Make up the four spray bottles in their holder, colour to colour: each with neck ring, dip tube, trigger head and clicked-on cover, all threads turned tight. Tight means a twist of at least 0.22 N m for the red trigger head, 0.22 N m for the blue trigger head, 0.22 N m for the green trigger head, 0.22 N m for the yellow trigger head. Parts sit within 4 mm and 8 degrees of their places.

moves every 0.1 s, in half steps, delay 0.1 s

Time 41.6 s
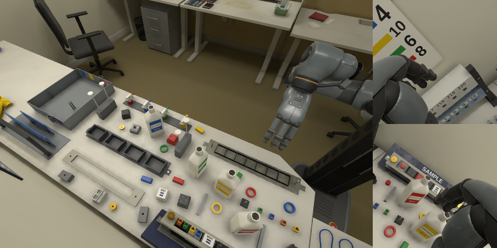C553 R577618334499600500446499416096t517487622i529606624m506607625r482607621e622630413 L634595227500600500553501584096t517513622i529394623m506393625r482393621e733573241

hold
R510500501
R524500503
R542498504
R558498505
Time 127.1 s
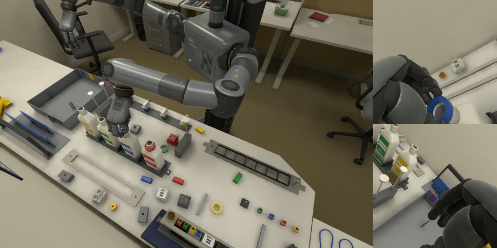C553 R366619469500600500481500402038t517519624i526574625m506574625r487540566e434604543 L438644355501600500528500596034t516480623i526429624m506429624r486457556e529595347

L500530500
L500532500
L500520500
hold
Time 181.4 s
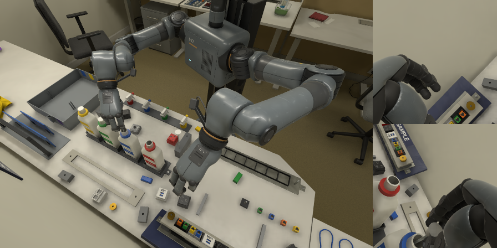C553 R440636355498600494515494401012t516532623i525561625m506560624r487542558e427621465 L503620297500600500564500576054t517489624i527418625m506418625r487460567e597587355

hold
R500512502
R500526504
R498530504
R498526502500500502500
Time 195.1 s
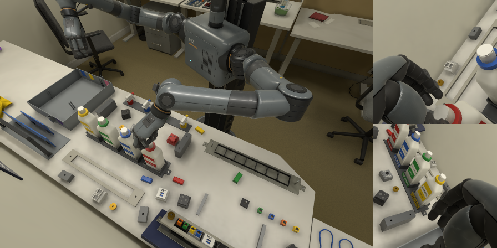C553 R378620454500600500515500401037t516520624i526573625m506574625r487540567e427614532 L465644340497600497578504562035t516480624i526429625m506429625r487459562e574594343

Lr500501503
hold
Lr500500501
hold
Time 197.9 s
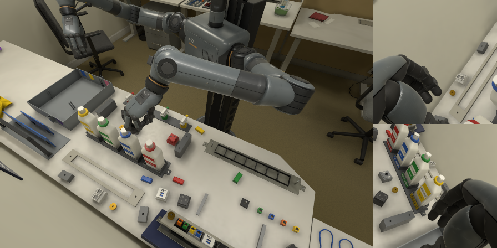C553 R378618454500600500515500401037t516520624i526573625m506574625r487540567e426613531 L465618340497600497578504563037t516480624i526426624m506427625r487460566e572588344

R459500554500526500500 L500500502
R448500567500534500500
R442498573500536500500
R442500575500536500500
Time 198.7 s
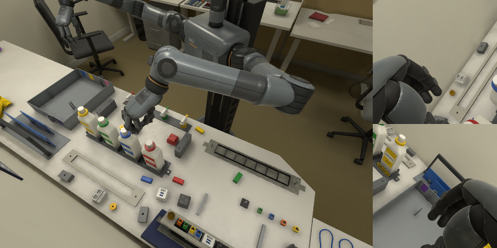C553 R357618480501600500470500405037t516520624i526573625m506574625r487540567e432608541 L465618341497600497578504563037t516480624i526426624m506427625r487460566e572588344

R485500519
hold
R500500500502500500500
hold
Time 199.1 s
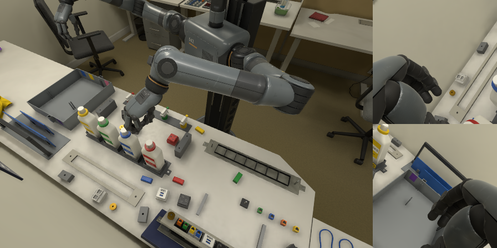C553 R353618485500600499461499408037t516520624i526573625m506574625r487540567e433607542 L465618341497600497578504563037t516480624i526426624m506427625r487460566e572588344

hold
hold
L498500504502502500500
L495500514506502502500
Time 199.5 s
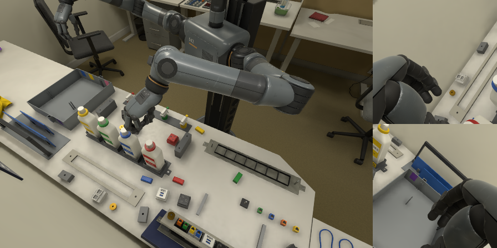C553 R353618485500600500461500408037t516520624i526573625m506574625r487540567e433607542 L465618341497600497578504562037t516480624i526426624m506427625r487460566e572588344

L488500529512502505500e496496500
L480500543518502507500e492494500
L475498560525502509500e486496499
L472494576533502510500e484500497
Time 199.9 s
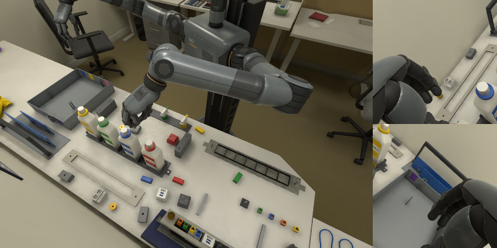C553 R353618485500600500461500408037t516520624i526573625m506574625r487540567e433607542 L461618349494599508579500561037t516480624i526426624m506427625r487460566e571588344

L469490588539502512500e482498497
L470486600547502511500e478494499
L470478612555500509500e474494499
L471468622560498505500e470498498
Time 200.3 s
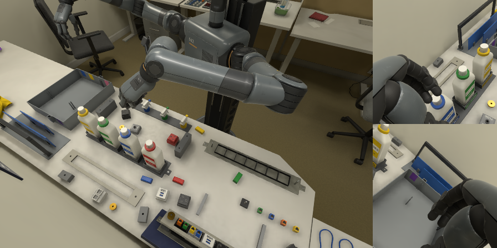C553 R353618485500600500461500408037t516520624i526573625m506574625r487540567e433607542 L454615370486591539580487559037t516480624i526426624m506427625r487460566e566587343

L473458628566496502500e466498498
L477450630574492498500e466496500
L481440627580490491500e464492502
L483434623583488483500e460492504
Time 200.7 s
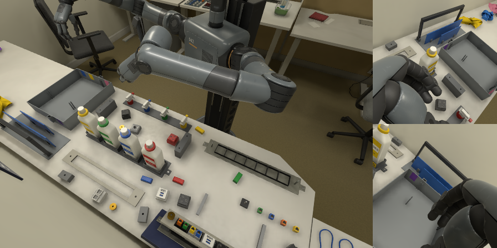C553 R353618485500600500461500408037t516520624i526573625m506574625r487540567e433607542 L449604399483560578577459548037t516480624i526426624m506427625r487460566e559586343

L481426615587486475500e456490507
L476424604588482467500e456492507
L471424592590480457500e454490509
L469430580589478447500e455488513
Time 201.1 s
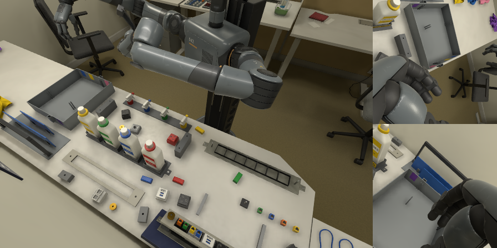C553 R353618485500600500461500408037t516520624i526573625m506574625r487540567e433607542 L444587424479506598560422518037t516480624i526426624m506427625r487460566e550583344

L462440572585478441500e453486515
L458454571580478435500e449484519
L454466571576480432500e445480525
L446474565572476428500e446476531
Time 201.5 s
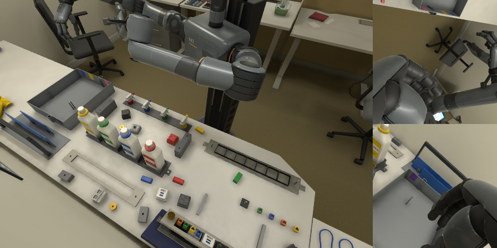C553 R353618485500600500461500408037t516520624i526573625m506574625r487540567e433607542 L434573439455463581520407469037t516480624i526426624m506427625r487460566e539580348

L433478546570468424500e448476533
L419486517570460422500e454480533
L411496487573452418500e462482530
L412512467575446414500
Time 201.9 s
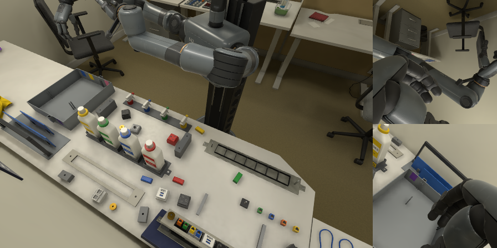C553 R353618485500600500461500408037t516520624i526573625m506574625r487540567e433607542 L417570446417466543487436425037t516480624i526426624m506427625r487460566e528575355

L423530458573444412500
L440548461571444414500
L456560470567444418500e473494524
L473568480564446420500e473498524
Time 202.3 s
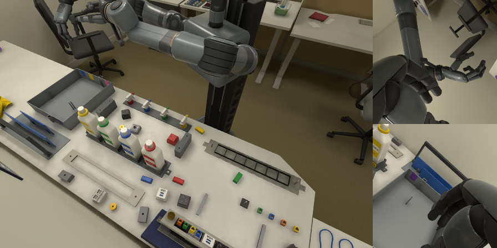C553 R353618485500600500461500408037t516520624i526573625m506574625r487540567e433607542 L401579436402517497501492400037t516480624i526426624m506427625r487460566e522570362

L489574489560450422500e477492525
L504574496554452427500e479490525
L516570503546454431500e481490525
L525564509540456438500e483492523
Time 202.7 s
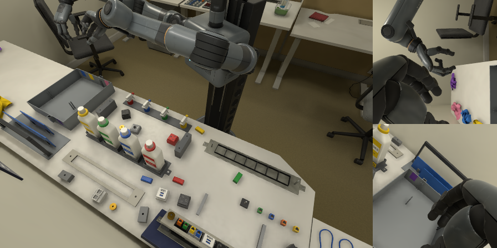C553 R353618485500600500461500408037t516520624i526573625m506574625r487540567e433607542 L401598434432571484543522412037t516480624i526426624m506427625r487460566e516569367

L531558514535460442500e485492523
L533552516529464448500e487492521
L533544516523468455500e489492519
L533536516518472459500e489494517
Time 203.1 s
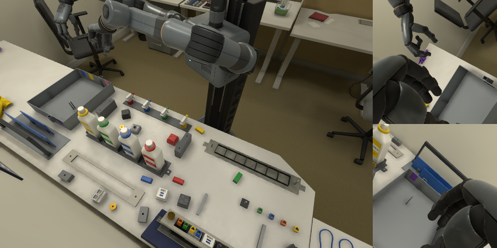C553 R353618485500600500461500408037t516520624i526573625m506574625r487540567e433607542 L409611437471595491574516435037t516480624i526426624m506427625r487460566e513568371

L529526514514476465500e491496515
L525520515510482473500e493496512
L521516511507486480500e496498508
L512510505505490488500e498498504
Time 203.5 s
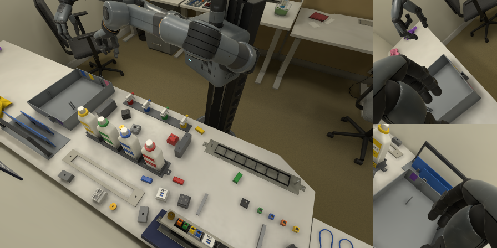C553 R353618485500600500461500408037t516520624i526573625m506574625r487540567e433607542 L415617440496600498586503450037t516480624i526426624m506427625r487460566e511567375

L506504502504496494500
hold
hold
hold
L500520500t500496500i500504500m500504500
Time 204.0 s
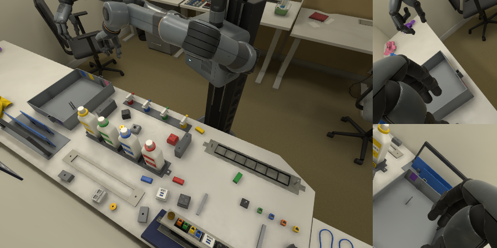C553 R353618485500600500461500408037t516520624i526573625m506574625r487540567e433607542 L417618441500600500588500452037t516480624i526426624m506427625r487460566e511566375

L500542500t501495499i500501500m500502499
L500568500t500497500i500501500m500502500
L500586500t500499500m500501500e488516499
L500598500t500496500i500503500m500503500r500500499e486518501
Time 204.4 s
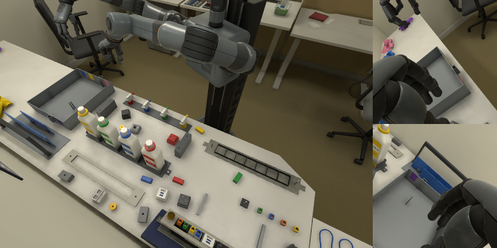C553 R353618485500600500461500408037t516520624i526573625m506574625r487540567e433607542 L417629441500600500588500452031t517476624i526428624m506429624r487460566e510569374

L500600498t500499500i500500501m500501500r500500501
L500602500t500496499i500502500m500502499r500500499
L500600500t500502500m500499500r500500501
L500598500t500502500e478534505
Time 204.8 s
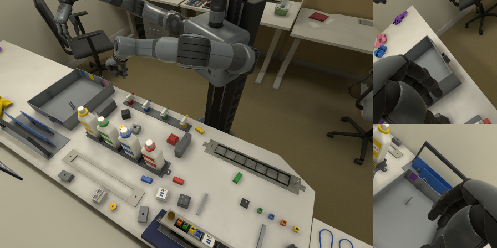C553 R353618485500600500461500408037t516520624i526573625m506574625r487540567e433607542 L417651441500600500588500452027t517473623i526429625m506431624r487460566e506575374

L500592498
L500570498
L502548500
L502524500
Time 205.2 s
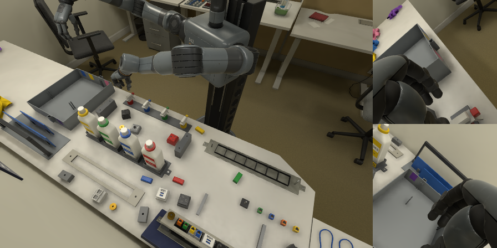C553 R353618485500600500461500408037t516520624i526573625m506574625r487540567e433607542 L417669441500600500588500452029t517476623i526430625m506430624r487460567e501583375

hold
L500500500
hold
L500502498
L500514496
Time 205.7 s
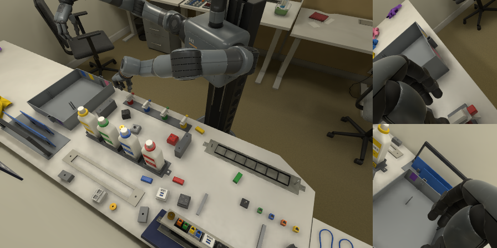C553 R353618485500600500461500408037t516520624i526573625m506574625r487540567e433607542 L417671441500600500588500452029t517476623i526430625m506430624r487460567e500585374

L502526494500498500500
L504538494
L502544494
L500540496e492524500
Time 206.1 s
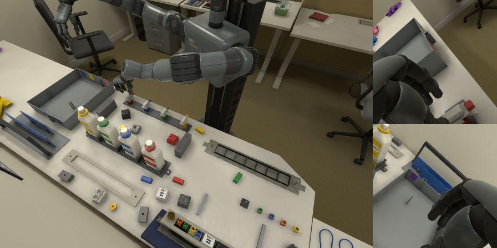C553 R353618485500600500461500408037t516520624i526573625m506574625r487540567e433607542 L417676440500600500588500453029t517476623i526430625m506430624r487460567e500589373

L500530498e494520500
L502516500e496514500
R502500500
hold
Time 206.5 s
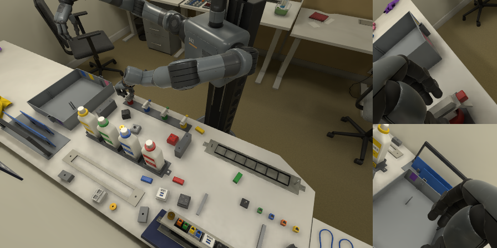C553 R353618485500600500461500408037t516520624i526573625m506574625r487540567e433607542 L417683440500600500588500453029t517476623i526430625m506430624r487460567e498594373

hold
L500500500
hold
L500502500t500496500i500504500m500505500
L500504500
L500504500t500496500i500505500m500505500
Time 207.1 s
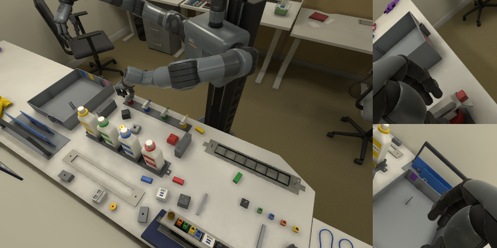C553 R353618485500600500461500408037t516520624i526573625m506574625r487540567e433607542 L417683440500600500588500453028t517475623i526431625m506431624r487460567e498594373

L500504500t500496500i500505500m500505500
Li500505500m500505500
Lt500497500i500505500m500505500
Lt500496500i500505500m500505500
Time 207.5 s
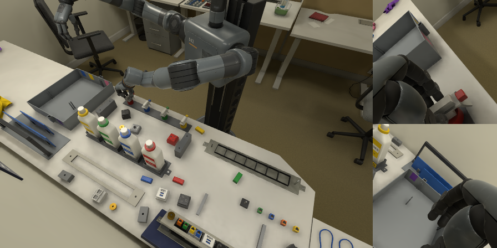C553 R353618485500600500461500408037t516520624i526573625m506574625r487540567e433607542 L417684440500600500588500453016t517470623i525437625m506438624r487460567e498595373

Lt500496500i500503500m500499500
Lt500497499i500502499m500502499r500500499
Lt501494498i500503498m500503498r500500498
L502490498t501493498i500505498m500506498r500500497
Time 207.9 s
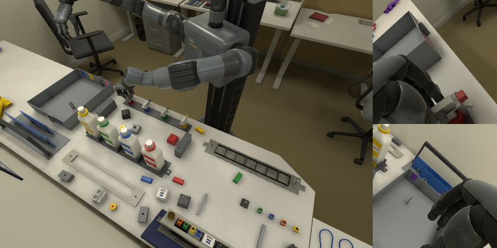C553 R353618485500600500461500408037t516520624i526573625m506574625r487540567e433607542 L417684440500600500588500453012t517468624i525440625m506439625r487460567e498595373

L502468500t501492498r500500497
L506442494500496500500t501491498i500506499r500500497
L513422479500490500500t501490498m500505499r500500497
L520414459500484500500t501489497m500505498e543434478
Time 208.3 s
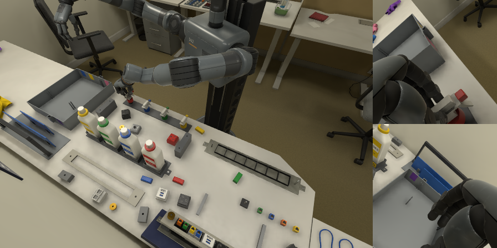C553 R353618485500600500461500408037t516520624i526573625m506574625r487540567e433607542 L418677439500600500589500454010t517468623i525441624m506441624r487460563e500590372

L531420440500482498500t501488497i499507498m500506498r500499498e556432471
L538432426500480498500t501486496i499508498m500507497r500499498e566446462
L539442420500478498500e572458458
L541448415498474498500t502484495i499509497m500509496r500499498e574464462
